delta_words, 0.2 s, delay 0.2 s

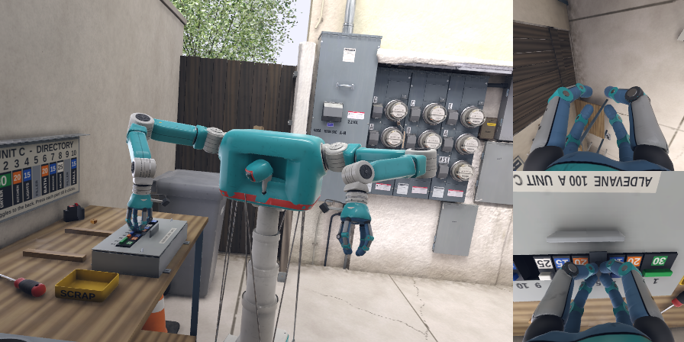R -376 428 1112, -4 100 -4, -74 -6 -67, 7, tips 0 -9 121, 11 0 122, 0 11 122, -11 0 122. L 292 336 843, -5 90 -43, -65 30 70, 27, tips 0 21 123, 21 0 123, 0 -20 123, -21 0 123. Base. Camera 521, 1 17 99, 100 -9 0

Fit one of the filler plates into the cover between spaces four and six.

R down 3 tipaway 0 open 2t500498500i502500500m500502500r498500500 L right 0 open 1t500501499i500500500m500500500r500500500 B500500500
